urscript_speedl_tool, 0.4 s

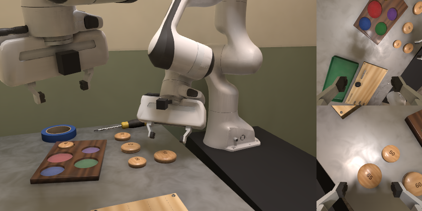R 24 280 714, -20 84 -50, -93 0 36, 80. L -186 104 514, 0 98 18, 72 -12 68, 80. Camera 343, 0 26 97, 100 0 0

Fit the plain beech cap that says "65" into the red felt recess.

speedl(in_tool([-0.019, 0.001, 0.079, 0.02, -0.01, -0.01]), a=5) # right
rq_move(1) # right
speedl(in_tool([0.000, 0.000, 0.000, 0.00, 0.00, 0.00]), a=5) # left
rq_move(0) # left
